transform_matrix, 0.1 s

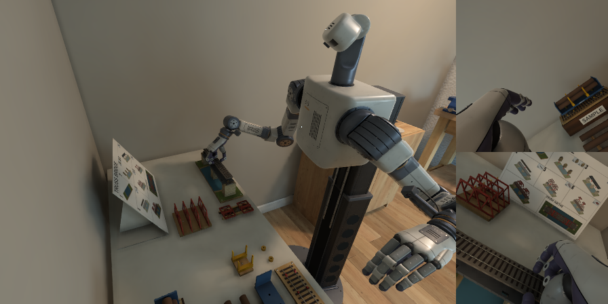R 435 -301 98, -5 17 -98, 96 27 -1, 19, tips 17 23 107, 17 69 108, 6 45 63, -11 43 56, -22 42 51. L 209 499 328, 56 14 -82, -79 -21 -58, 96, tips 15 12 123, 21 -106 124, 4 -106 125, -13 -107 122, -28 -104 102. Base. Camera 568 729 778, -16 -85 -51, -98 18 1
right matrix: -0.269 0.962 -0.054 0.435 0.947 0.275 0.167 -0.301 0.176 -0.006 -0.984 0.098; gripper: 0.019; thumb: 0.017 0.023 0.107; index: 0.017 0.069 0.108; middle: 0.006 0.045 0.063; ring: -0.011 0.043 0.056; little: -0.022 0.042 0.051
left matrix: 0.250 -0.791 0.558 0.209 -0.968 -0.206 0.141 0.499 0.003 -0.576 -0.818 0.328; gripper: 0.096; thumb: 0.015 0.012 0.123; index: 0.021 -0.106 0.124; middle: 0.004 -0.106 0.125; ring: -0.013 -0.107 0.122; little: -0.028 -0.104 0.102
base: 0.000 0.000 0.000

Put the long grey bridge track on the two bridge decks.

right matrix: -0.243 0.968 -0.057 0.436 0.950 0.249 0.186 -0.300 0.195 -0.009 -0.981 0.097; gripper: 0.004; thumb: 0.017 0.035 0.102; index: 0.019 0.056 0.102
